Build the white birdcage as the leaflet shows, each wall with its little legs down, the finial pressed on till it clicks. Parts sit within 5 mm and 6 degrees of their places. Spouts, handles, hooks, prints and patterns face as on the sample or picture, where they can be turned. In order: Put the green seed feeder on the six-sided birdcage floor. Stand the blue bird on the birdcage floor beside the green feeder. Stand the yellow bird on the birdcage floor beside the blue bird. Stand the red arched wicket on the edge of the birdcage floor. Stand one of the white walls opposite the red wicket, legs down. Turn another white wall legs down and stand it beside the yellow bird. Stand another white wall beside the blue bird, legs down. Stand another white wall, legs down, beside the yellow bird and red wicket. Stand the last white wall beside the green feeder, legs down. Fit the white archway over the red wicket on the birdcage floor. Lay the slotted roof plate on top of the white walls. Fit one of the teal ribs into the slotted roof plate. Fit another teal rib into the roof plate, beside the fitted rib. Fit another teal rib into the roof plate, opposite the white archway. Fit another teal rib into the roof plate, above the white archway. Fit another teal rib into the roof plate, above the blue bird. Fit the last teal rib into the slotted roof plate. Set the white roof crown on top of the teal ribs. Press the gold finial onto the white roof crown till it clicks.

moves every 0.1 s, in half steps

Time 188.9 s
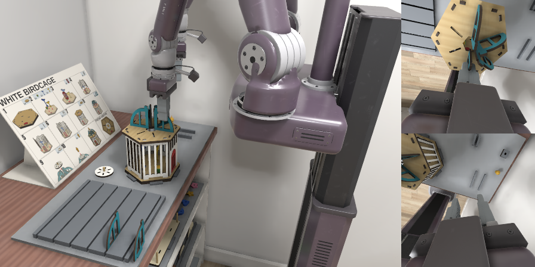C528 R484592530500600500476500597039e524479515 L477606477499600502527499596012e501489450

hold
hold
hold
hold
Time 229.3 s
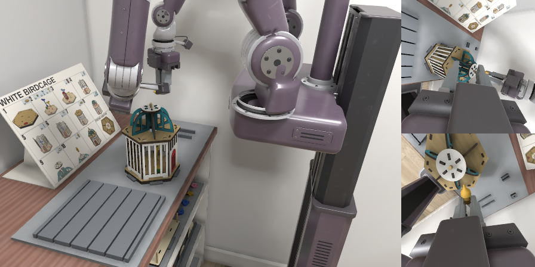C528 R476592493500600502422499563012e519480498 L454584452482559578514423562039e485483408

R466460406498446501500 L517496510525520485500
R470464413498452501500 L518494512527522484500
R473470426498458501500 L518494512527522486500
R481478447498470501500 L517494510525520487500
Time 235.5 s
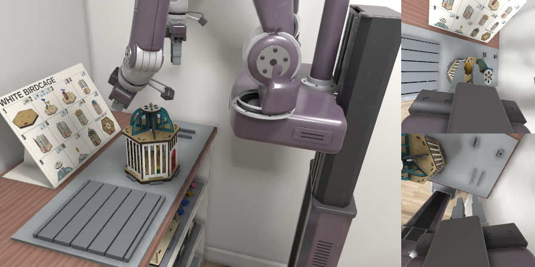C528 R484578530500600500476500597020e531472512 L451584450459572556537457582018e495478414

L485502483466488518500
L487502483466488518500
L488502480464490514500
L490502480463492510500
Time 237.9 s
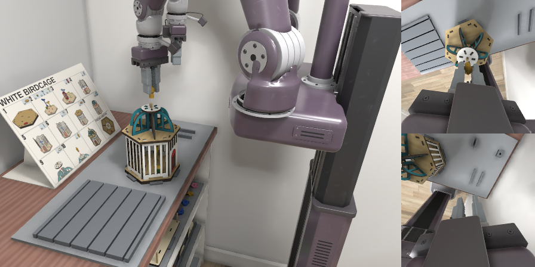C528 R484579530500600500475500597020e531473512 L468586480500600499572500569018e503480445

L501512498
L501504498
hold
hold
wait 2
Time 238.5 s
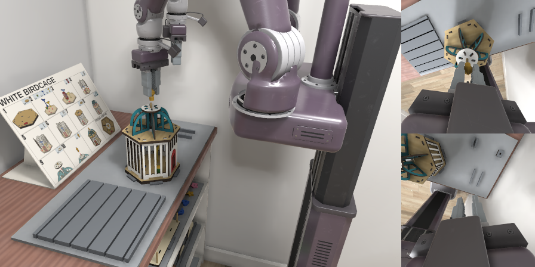C528 R484579530500600500475500597020e531473512 L468588480500600500572500570018e502481445

R501498496 L501498496
hold
L501498496
hold
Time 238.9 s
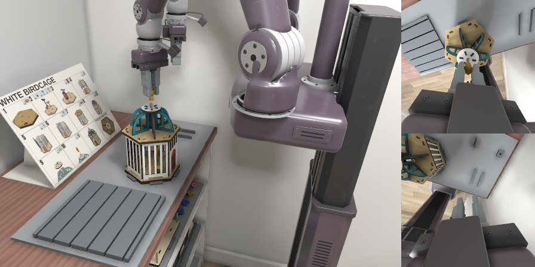C528 R484579530500600500475500597020e531473512 L468588479500600500572500569018e502481445

hold
hold
L500502500504500501500
L500506500509500504500
L499508498511500503500
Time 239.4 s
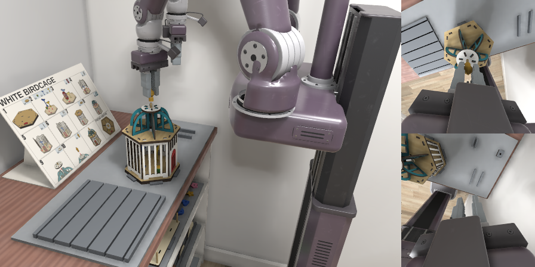C528 R484579530500600500475500597020e531473512 L468588480499600503572499569018e502481444

L501508496509500502500
L501506498
R501498498 L502504499501500502500
L502506499
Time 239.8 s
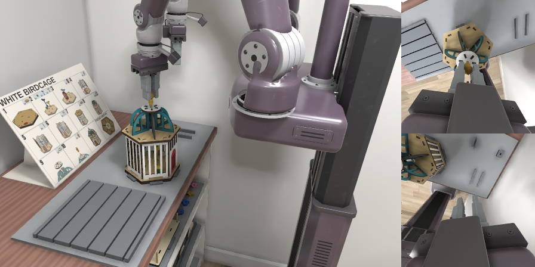C528 R484579530500600500475500597020e531473512 L467590479498600507572497569018e502481444

L502506499
hold
hold
L501498498
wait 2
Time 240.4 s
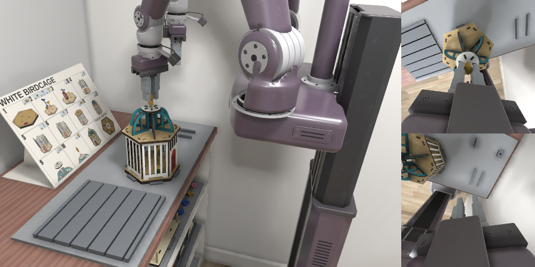C528 R484579530500600500475500597020e531473512 L467591480497600507572497569018e502482444

L501502498
L501508498
L502510499
L502510499
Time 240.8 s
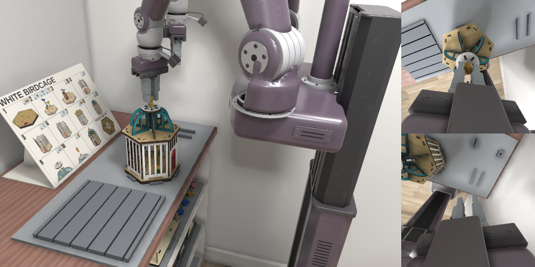C528 R484579530500600500475500597020e531473512 L467592480497600507572497569018e501482445

L501514498
L501516498
L501516498
hold
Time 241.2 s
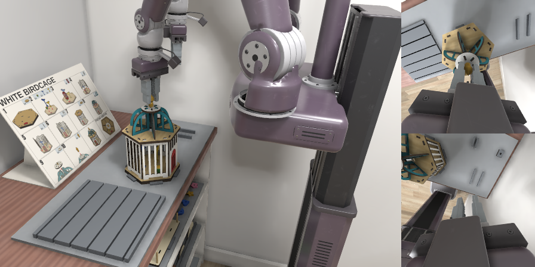C528 R484579530500600500475500597020e531473512 L467593480497600507572497569019e501483445

L501508498
L501504498
L501500498
L501496498
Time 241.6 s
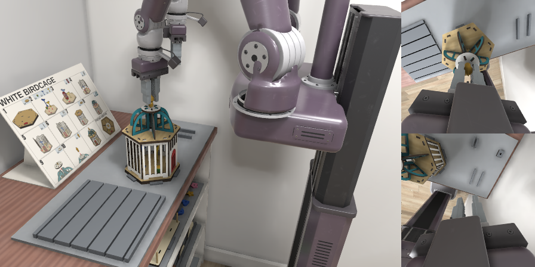C528 R484579530500600500475500597020e531473512 L467593480497600507572497569018e501483445

hold
hold
hold
L502494499
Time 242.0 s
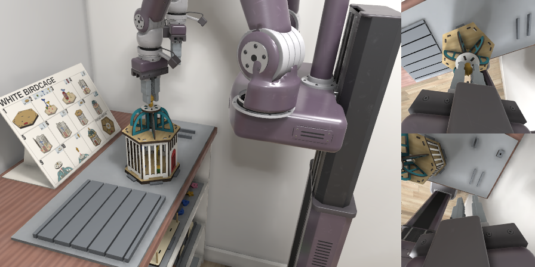C528 R484579530500600500475500597020e531473512 L467593479497600507572497569018e501483445

L502490499
hold
hold
hold
L501502498
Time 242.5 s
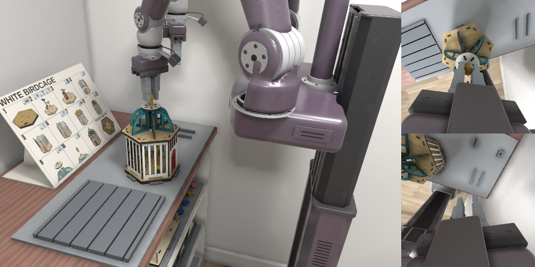C528 R484579530500600500475500597020e531473512 L467592480497600507572497569018e501482444

L501504498
L501504498
L501504498
hold
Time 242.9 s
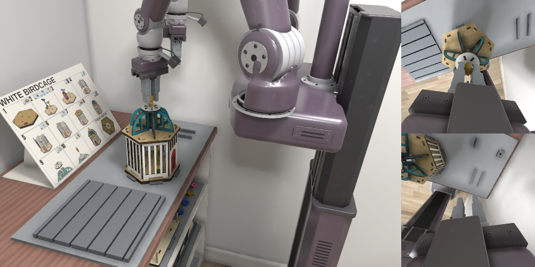C528 R484579530500600500475500597020e531473512 L467593479498600507572497569018e501483445

hold
hold
L502498499500500500516
hold
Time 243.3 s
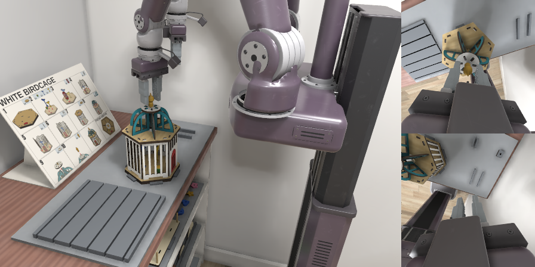C528 R484579530500600500475500597020e531473512 L467593480498600507572497569034e501483445

hold
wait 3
L501488498
L501474498
L501452498
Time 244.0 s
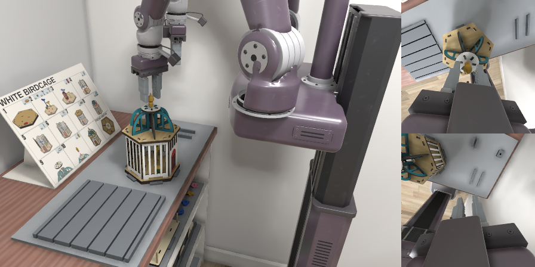C528 R484579530500600500475500597020e531473512 L467590480497600507572497569034e502481444

L502438491500500500505
L493442469
L486458442498500499509
L478478419
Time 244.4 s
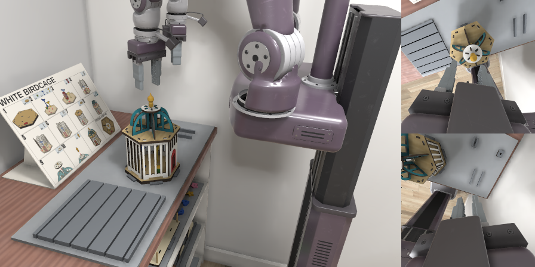C528 R484579530500600500475500597020e531473512 L466579473498600506572497569048e506475436

L474494406496500499507
R501498498 L474504399495500497500
L474504399495500497508
L474504399494500500500
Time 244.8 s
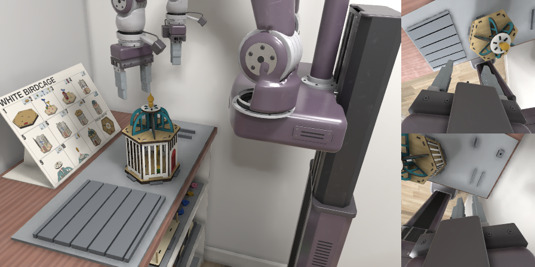C528 R484579530500600500475500597020e531473512 L460579452499600505572497569063e504473427

L477504401494500500505
L477504411494500500500
L481504422
L486502444496500499500
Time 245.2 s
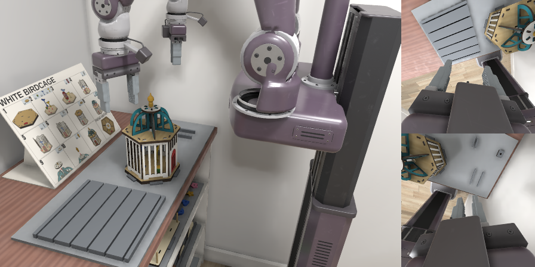C528 R484579529500600500475500597020e531473512 L455579433500600502572499569068e501473420

L492502465
L498500484
L503500495498500501503
hold
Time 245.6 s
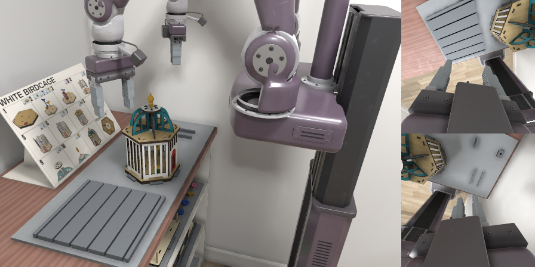C528 R484579529500600500475500597020e531473512 L453580429500600500572500569071e500473418

L502498499
hold
hold
hold
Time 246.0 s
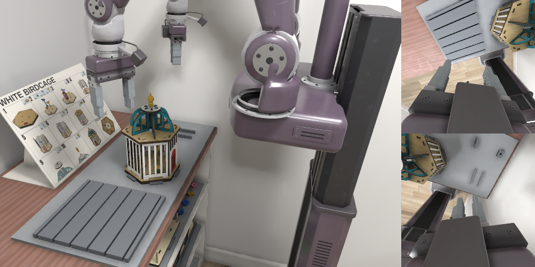C528 R484579529500600500475500597020e531473512 L453580428500600500572500569071e500473418

hold
hold
hold
hold
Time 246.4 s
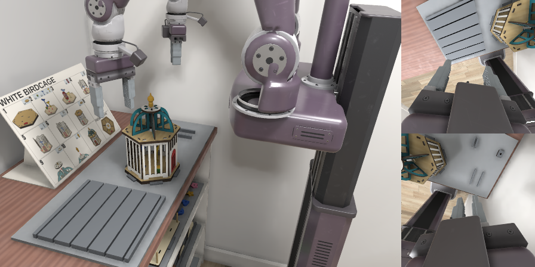C528 R484579529500600500475500597020e531473512 L453580429500600500572500569071e500473418

done
